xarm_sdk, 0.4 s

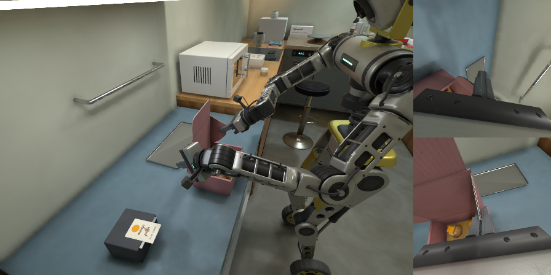R 516 18 172, 75 -18 -63, -23 -97 0, 2. L 633 271 187, 70 -42 -57, 49 -31 82, 0. Base. Camera 456 746 651, 14 -80 -58, -99 -16 -2
right.set_servo_cartesian([515.8, 18.5, 171.7, -179.8, -50.8, -13.6])
right.set_gripper_position(16)
left.set_servo_cartesian([632.9, 271.4, 187.1, 125.1, -0.5, 58.7])
left.set_gripper_position(0)
base.move(0.0, 0.0, 0.0)

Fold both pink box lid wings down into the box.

right.set_servo_cartesian([515.8, 18.2, 168.9, -179.8, -50.2, -13.6])
right.set_gripper_position(4)
left.set_servo_cartesian([601.9, 269.1, 186.1, 125.1, -0.4, 71.5])
left.set_gripper_position(2)
base.move(0.1, 0.1, 0.0)
